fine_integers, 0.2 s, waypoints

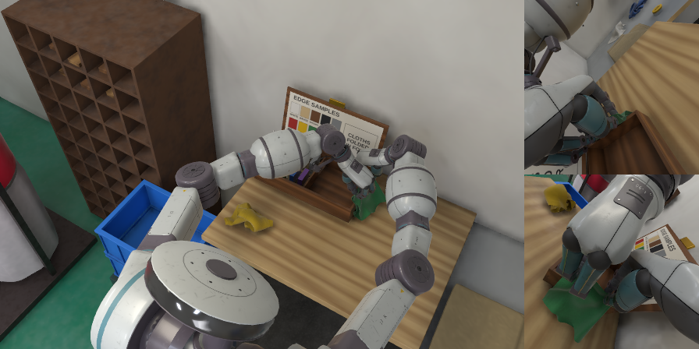R 968 -2 123, 21 0 -98, 3 100 1, 0, tips 24 44 154, 30 64 155, 7 63 154. L 881 -3 123, 21 -1 -98, 1 100 0, 0, tips 24 -52 151, 31 -70 154, 7 -68 153. Base. Camera -220 -305 1524, 54 34 -77, 52 -85 -1
96757,-250,12260,418,29282,58,0,2398,4400,15376,3047,6372,15506,691,6284,15398,88061,-284,12283,163,29280,-87,0,2404,-5169,15067,3125,-7046,15417,658,-6844,15333,0,0,0

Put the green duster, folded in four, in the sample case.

96777,1163,11565,444,29150,48,0,2540,7723,14032,2835,4157,14482,639,5336,14942,87965,1142,11684,164,29241,-102,0,2501,-7391,14105,2944,-5199,14662,632,-6186,15016,10,7,-1
